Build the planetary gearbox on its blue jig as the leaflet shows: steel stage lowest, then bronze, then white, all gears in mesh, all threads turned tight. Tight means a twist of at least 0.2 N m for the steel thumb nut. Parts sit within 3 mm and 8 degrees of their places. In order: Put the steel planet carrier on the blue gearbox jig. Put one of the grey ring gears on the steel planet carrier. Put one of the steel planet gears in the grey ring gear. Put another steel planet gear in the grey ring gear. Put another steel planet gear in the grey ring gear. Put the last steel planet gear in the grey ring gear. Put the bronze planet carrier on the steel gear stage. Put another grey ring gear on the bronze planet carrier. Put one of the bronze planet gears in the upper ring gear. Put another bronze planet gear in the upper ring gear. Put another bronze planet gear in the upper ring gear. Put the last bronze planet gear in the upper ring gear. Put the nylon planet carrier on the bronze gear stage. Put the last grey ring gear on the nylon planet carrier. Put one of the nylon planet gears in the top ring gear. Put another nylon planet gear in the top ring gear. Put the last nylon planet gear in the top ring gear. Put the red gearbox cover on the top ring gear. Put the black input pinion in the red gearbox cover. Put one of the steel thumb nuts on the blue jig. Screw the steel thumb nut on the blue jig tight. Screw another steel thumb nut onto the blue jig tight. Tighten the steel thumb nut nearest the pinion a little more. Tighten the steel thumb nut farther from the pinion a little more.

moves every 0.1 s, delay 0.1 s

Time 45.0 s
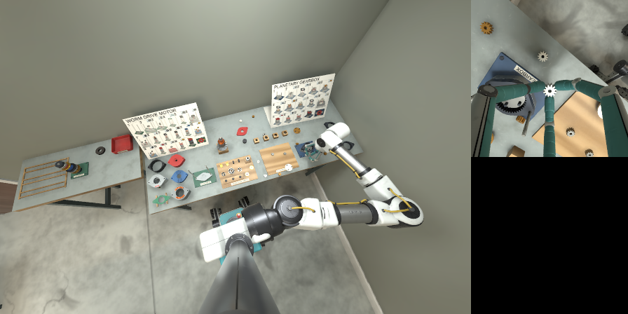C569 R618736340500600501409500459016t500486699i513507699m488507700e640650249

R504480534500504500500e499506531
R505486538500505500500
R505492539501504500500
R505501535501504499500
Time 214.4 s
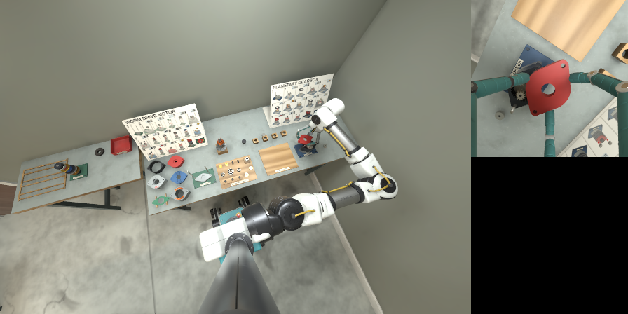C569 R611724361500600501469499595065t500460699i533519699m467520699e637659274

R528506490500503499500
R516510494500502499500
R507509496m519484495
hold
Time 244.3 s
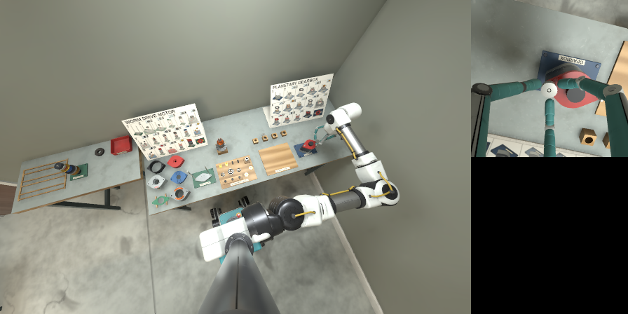C569 R631729360499600500400499493028t500479699i518510699m482511700e638661268

R499501499500424499500
R499501499500424499500t500502500i498499500m503498500
R499501499500425500500t500505500i496498500m505497500e499500501
R499501499500433500500
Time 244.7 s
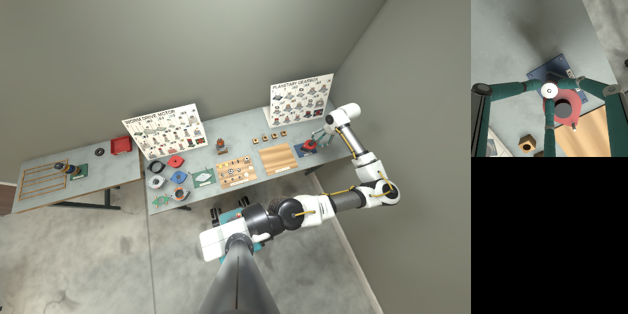C569 R631730360500600500438500422026t500481699i517510699m484510700e638661268

R500500498500471500500t500501500i500499500m501499499
R500500498500514500500t500506498i493494497m509496497e499502500
R499499498501550500500t500512495i485490493m517491493
R499499498500567500500t500513495i483490493m519491493
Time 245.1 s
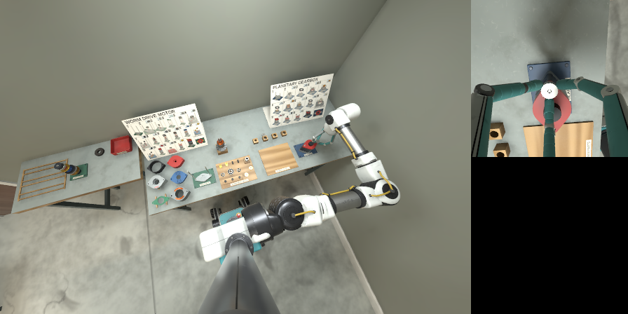C569 R631730360500600500461500408021t500483699i515508699m486508699e638660268

R500499498500573500500m517489493
R500498498500574500500t500513496i483492494e499500502
R499498498500575500500t500514495i481491493m519488492
R499498498500575500500t500515495i480491493e499502502
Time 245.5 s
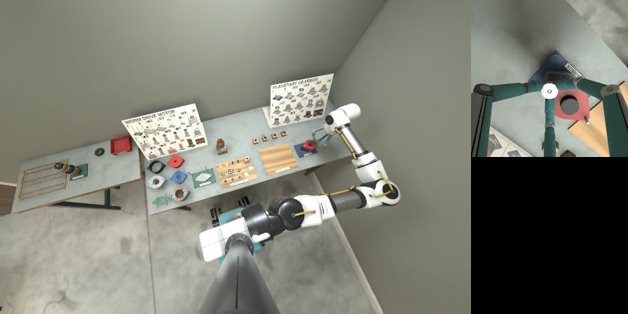C569 R631730360500600500408500462020t500484698i515508698m487508699e638660267

R499498498500576500500
R499498498500576500500m520488492
R499498498500575500500e499501502
R499498498500575500500
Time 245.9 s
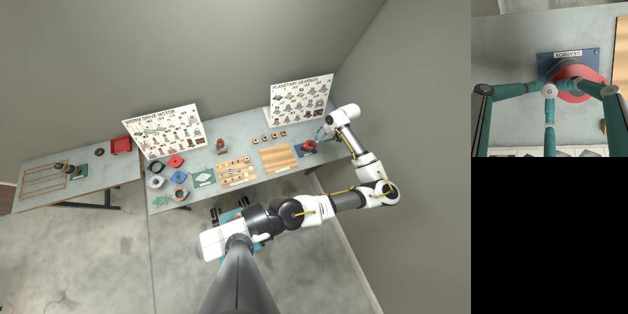C569 R631730360500600500409500542019t500484698i514508699m486508699e638661267

R499498498500575500500
R499498498500576500500e499501502
R499499499500576500500
R499499499500575500500
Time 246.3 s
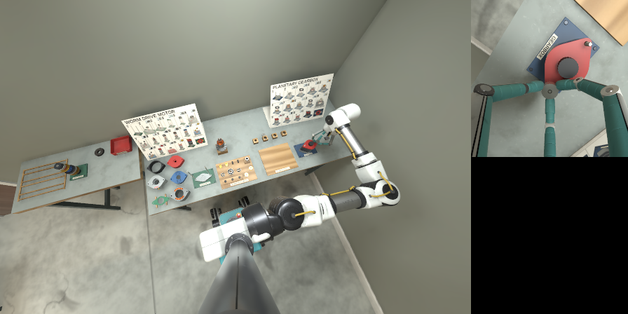C569 R631730360500600500469500595019t500484698i514509699m487509699e638661267

R499498499500575500500e499501501
R499498499500575500500
R499498499500575500500
R499498499501576500500t500514496i480490492m519487492e499501500
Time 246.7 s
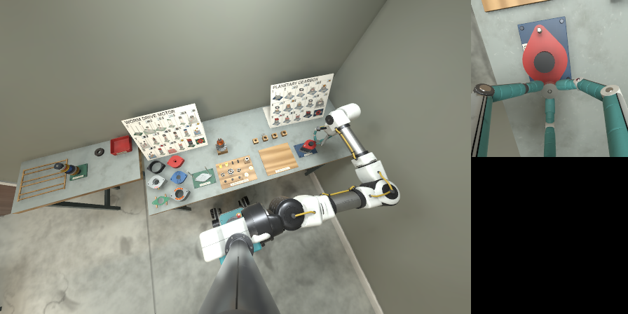C569 R631730360500600500548500588019t500484698i515508699m487509699e638661267

R499498499501576500500
R499498499501576500500
R499499499500575500500e499501502
R499499499500575500500
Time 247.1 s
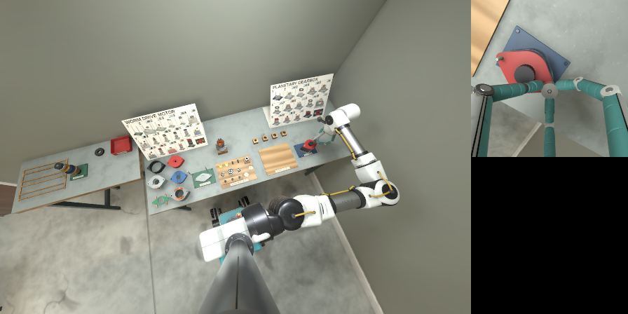C569 R631731360500600500597500524020t500484699i514508699m486508699e638661268

R499499499500575500500
R499498499500572500500e499501501
R499498499500553500500
hold
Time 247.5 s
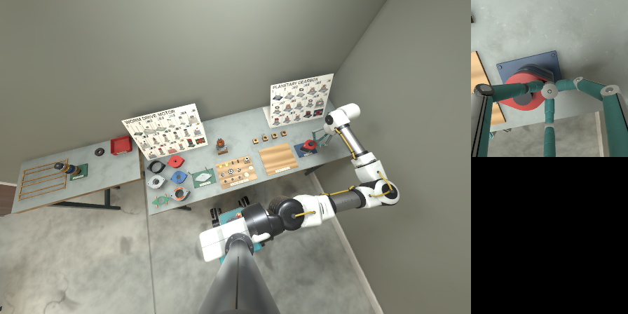C569 R631731360500600500589500455019t500484699i514508699m486508699e638661268

hold
R499499498501504500500
hold
hold
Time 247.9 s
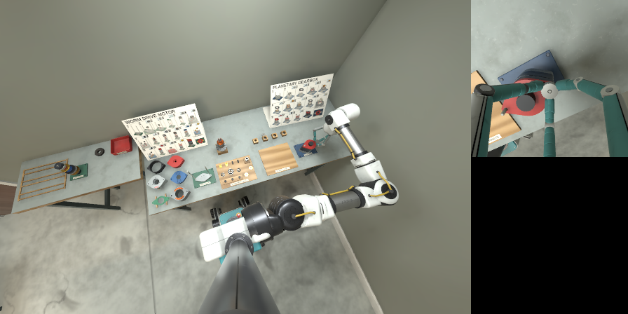C569 R631731360500600500574500433019t500484699i514509699m486508699e638662268

hold
R499497499500477500500t500507498i490495497m510494497
R499496499500455500500t500499500i500500501m500500501
R499496499500436500500i501500500m499501500e499500503
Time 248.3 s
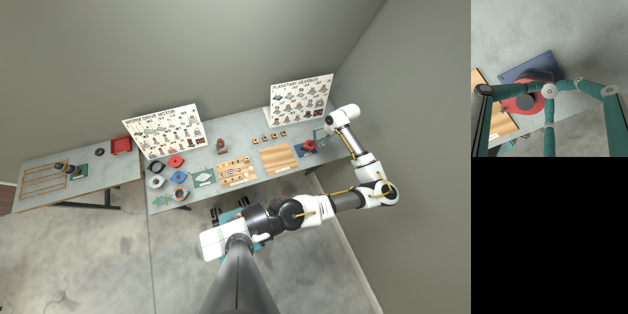C569 R631731360500600500577500436020t500484699i514509699m486508699e638662267

R499495499500429500500t500499500i502500500e499502503
R499495499500426500500t500499500m500501499
R500496499500425500500
R499497499500425500500
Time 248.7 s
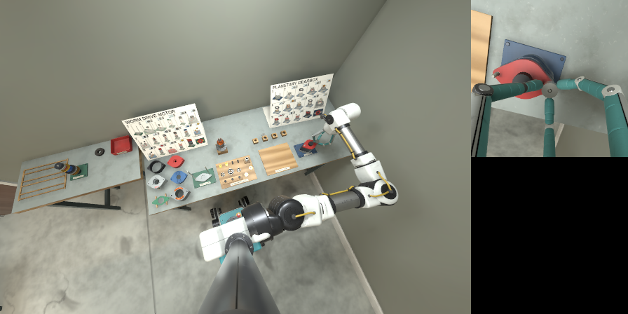C569 R631730361500600500599500513025t500482699i516510699m484509699e638662268

R499498499500425500500e499501501
R499498498500425500500
R499498498501425500500
R499498498501425500500
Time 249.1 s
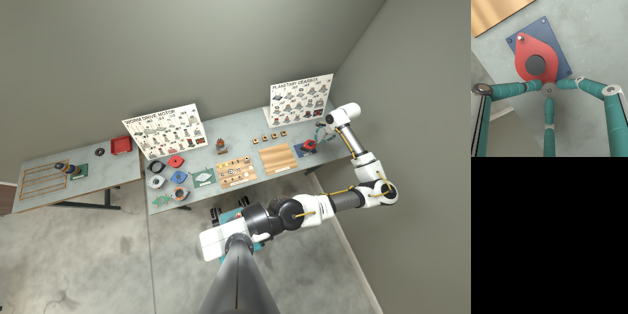C569 R631730361500600500566500575025t500481699i517510699m484509699e638662268

R499499499500426500500
R499499499500426500500e499500503
R499498499500425500500
R499498499500425500500
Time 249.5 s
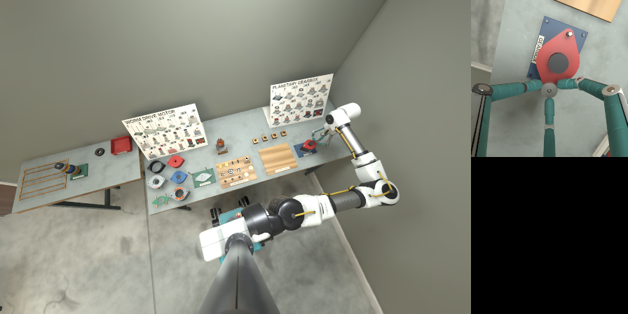C569 R631730361500600500491500600025t500481699i517510699m484509699e638661268

R500498498501425500500
R499498499501425499500e499501501
R499499498500425499500
R499499499500425499500
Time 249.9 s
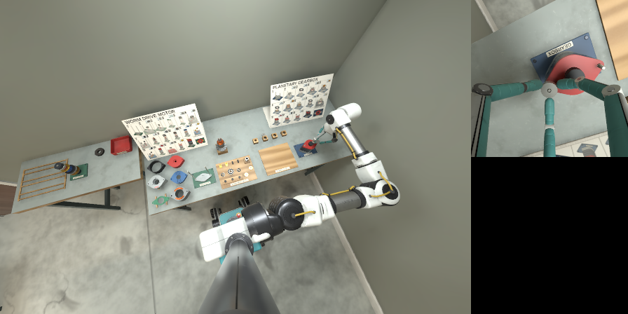C569 R631729360500600500415500553025t500481699i517510699m484510699e638661267

R499500499500425500500m499500500
R499501499500425500500e499500502
R500501499500426500500t500501500i498499500m502499500
R499501498500426500500t500499500i496498500m504498500
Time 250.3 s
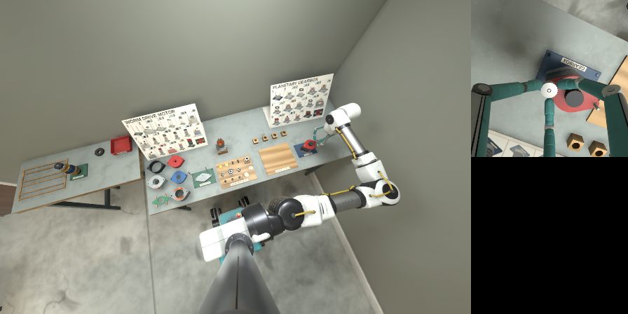C569 R631730360500600500403500475025t500481699i517510699m483510699e638660268

R499501498500433500500t500505499i493496498m507496498
R499500498501470500500t500511497i486491495m514492495e499501500
R500500499501514500500t500516495i481487492m520490492
R500499499500549500500i482488492
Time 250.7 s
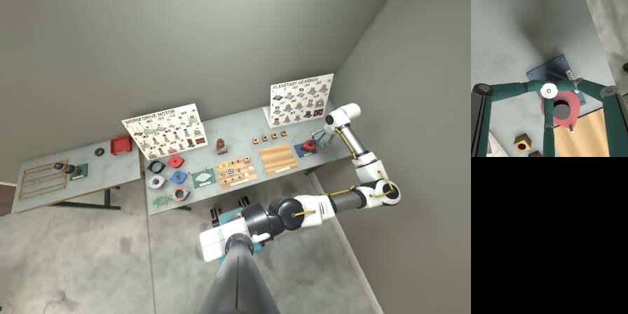C569 R631730360500600500434500425020t500482699i514509699m486507699e638660268

R500499499500566500500m519490492e499501502
R499499499500572500500i481489492m518489492
R499499498500574500500
R499499498500574500500i480490492e499501501
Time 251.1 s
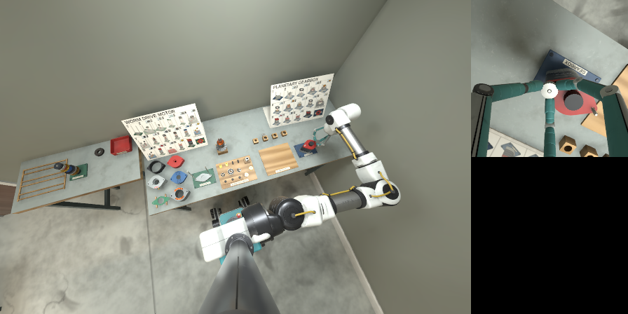C569 R631730360500600500401500484020t500483698i514508699m487508699e638660267

R499499498500574500500
R499499498500574500500
R499499498500574500500
R499499498500574500500
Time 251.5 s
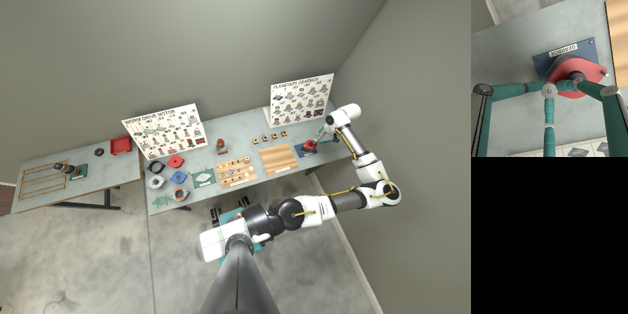C569 R631730360500600500420500560020t500483698i513509699m486508699e638660267

R499499498500574501500
R499499498500574501500
R499499498500575501500
R499499498500575500500
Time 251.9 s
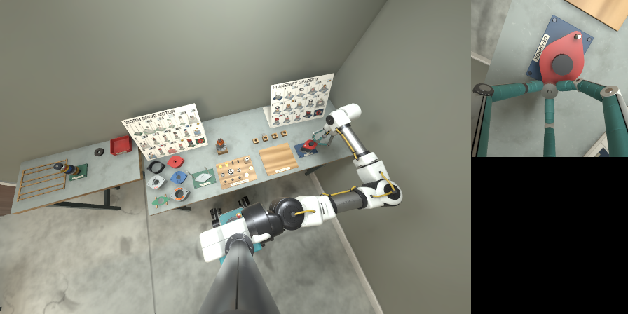C569 R631730360500600500488500599020t500484698i513509699m486508699e638659267

R499499499500575500500
R499499499500574500500
R499499499500574500500
R499499499500574500500
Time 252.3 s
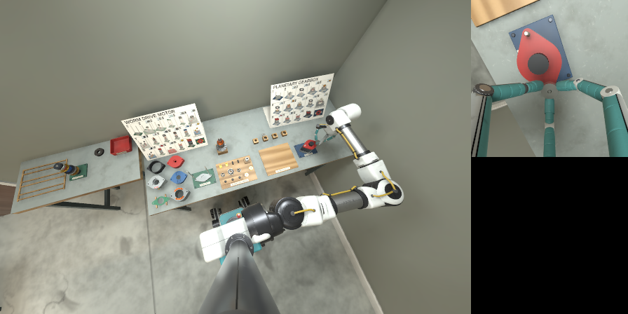C569 R631730360500600500564500577020t500484698i513509699m486508699e638658267

R499499499500574500500
R499499499500574500500
R499499499500571500500
R499499499500552500500
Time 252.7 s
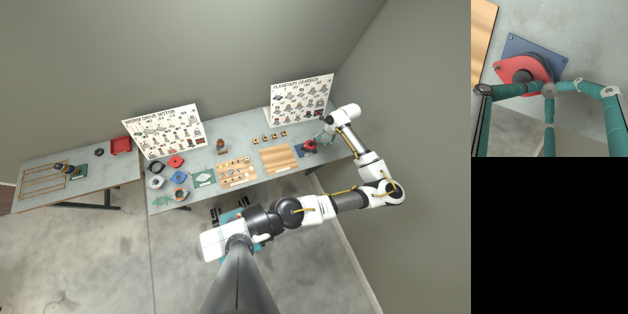C569 R631730360500600500600500507020t500484698i513509699m486508699e638657267

R499499499500530500500
Re499514500
Re499514500
Re499515500
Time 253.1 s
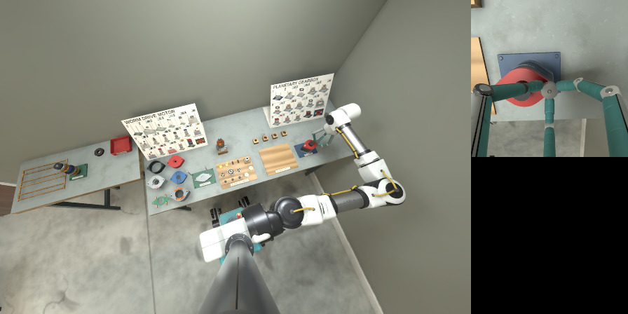C569 R631730360500600500596500472020t500484698i513509699m486508699e638656267

Re499515500
hold
Ri480490492
R499498498501488500500t500507498i490495497m509494497
R499497498501466500500t500499500i500499500m500500501
R499496498500446500500i501500500m500501500
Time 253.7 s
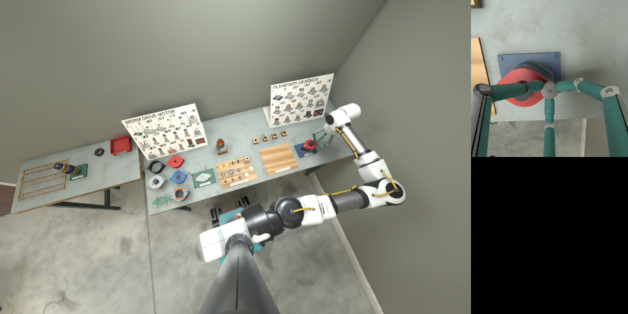C569 R631730360500600500596500472020t500484698i513510699m486508699e638656267

R499496498500433500500t500499500i502500500m500501500
R499496499500428500500m500501499e500502502
R499496499500426500500
R499496499500425500500
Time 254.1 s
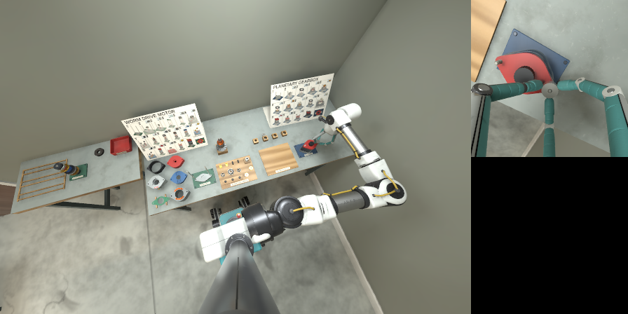C569 R631729360500600500593500536024t500482698i516511699m484509699e638655267

R499497499500425500500
R499498499500425500500m501500500
R499498499500425500500t500501500e500502501
R499499499500425500500
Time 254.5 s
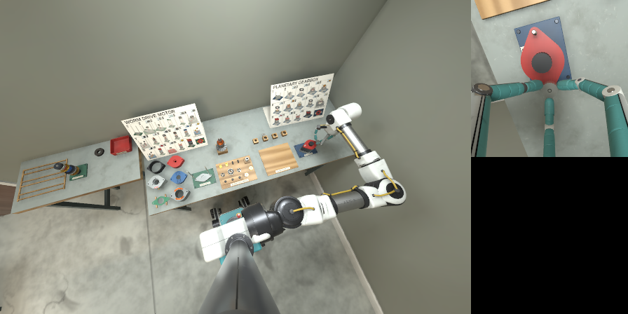C569 R631729360500600500538500593024t500482698i516511699m484509699e638656267

R499498499500425500500
R499499499500425500500
R499499499501426500500
R499499499501426500500e500502501
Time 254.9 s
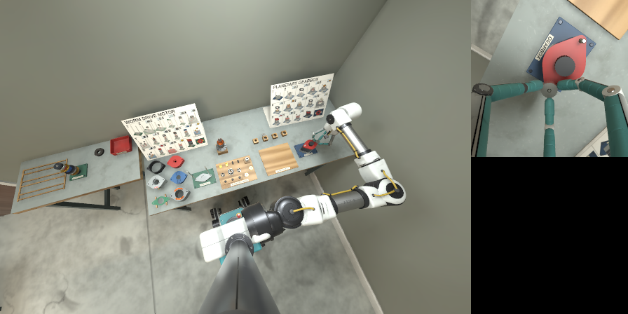C569 R631729360500600500458500591024t500482698i516511699m484509699e638656267

R499498498501425500500
R499498498500425500500
R499499499500425499500
R499500499500425499500e500502502
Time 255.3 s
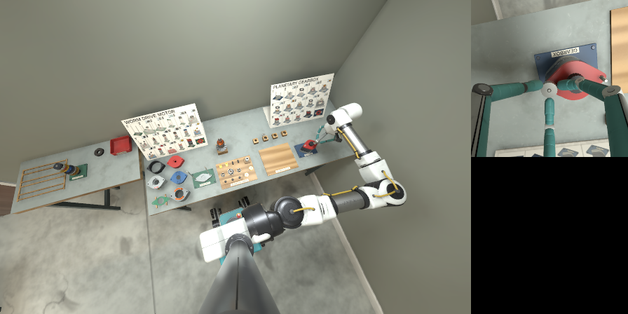C569 R631729360500600500409499541024t500482699i516511699m484509699e638656267

R499501499500425500500t500502499
R499501499500425500500t500498501i497497501m499501501
R499502499500425500500t500504499i494494498m506496498
R499501499501450500500t500510497i486490495m514492495
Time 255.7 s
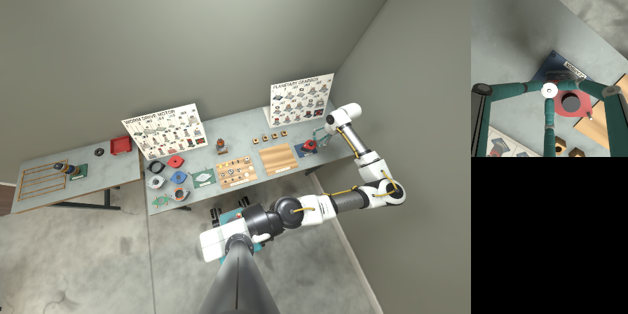C569 R631729360500600500412500453024t500482698i515510699m484510699e638656267

R499500499501493500500t500516494i482487491m520488492
R500500499500535500500t500510497i489490495m511494496e500502501
R500499499500561500500t500511497i488488494m513493495
R500499499500571500500t500509497i490490495m510493496
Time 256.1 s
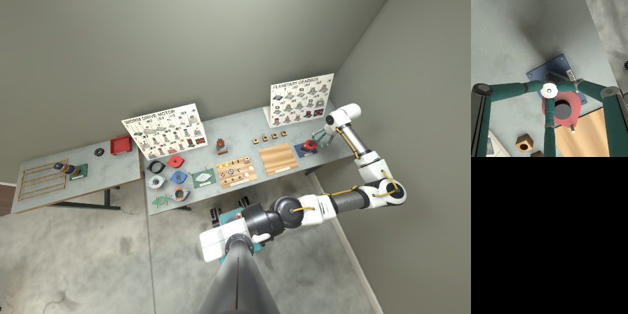C569 R631730360500600500433500426020t500483698i513510699m487508698e638655267

R500499498500574500500i488490495
R500499498500575500500m508492496e500501501
R500499498500575500500t500510497i487490495m510491496
R500499498500576500500t500512496i486489494m512490495
